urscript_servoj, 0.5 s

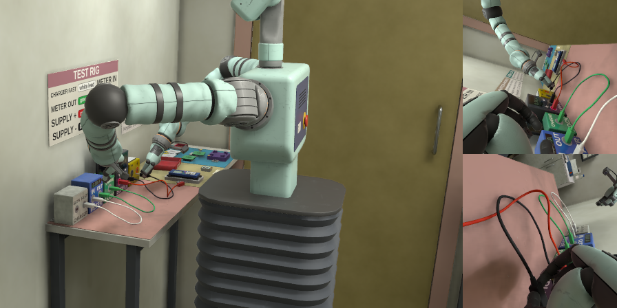R joints 71 72 -106 100 -32 16 57, 453 -251 37, 43 2 -90, -5 100 0, 3, tips 16 27 91, 15 48 92, 6 38 52. L joints 79 64 -101 116 12 0 36, 430 77 132, 42 -30 -86, 8 95 -30, 8, tips 15 -25 91, 15 -54 92, 6 -36 62. Torso joints 337. Base. Camera -278 1605 651, 22 -94 -25, -97 -24 6
servoj([1.2396, 1.2607, -1.8442, 1.7534, -0.5574, 0.2713, 0.9880]) # right
rq_move(245) # right
set_thumb([0.016, 0.027, 0.091]) # right
set_index([0.015, 0.048, 0.092]) # right
set_middle([0.006, 0.038, 0.052]) # right
servoj([1.3725, 1.1209, -1.7565, 2.0205, 0.2145, 0.0028, 0.6309]) # left
rq_move(230) # left
set_thumb([0.015, -0.025, 0.091]) # left
set_index([0.015, -0.054, 0.092]) # left
set_middle([0.006, -0.036, 0.062]) # left
set_torso([0.337])
set_base([0.000, 0.000, 0.0000])

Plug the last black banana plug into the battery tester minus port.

servoj([1.2620, 1.2301, -1.8494, 1.6890, -0.5889, 0.3793, 0.9464]) # right
rq_move(255) # right
set_thumb([0.017, 0.036, 0.087]) # right
set_index([0.016, 0.041, 0.088]) # right
servoj([1.3724, 1.1212, -1.7562, 2.0215, 0.2145, 0.0021, 0.6309]) # left
set_thumb([0.016, -0.024, 0.091]) # left
set_index([0.014, -0.054, 0.092]) # left
set_middle([0.006, -0.037, 0.062]) # left
set_base([0.000, 0.000, 0.0001])
